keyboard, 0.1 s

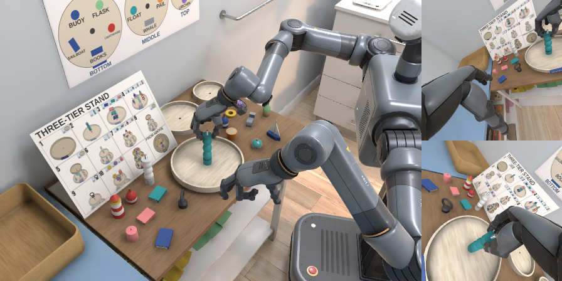R -11 820 918, 1 100 0, -100 1 1, 22, tips 17 28 123, 25 67 124, 6 66 125, -13 41 58. L 95 705 575, 0 100 0, 98 0 -21, 96, tips 17 13 122, 29 -106 123, 6 -107 125, -13 -40 67. Base. Camera 970, 0 68 74, 100 0 0

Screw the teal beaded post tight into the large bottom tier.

R> w1 e13 x15
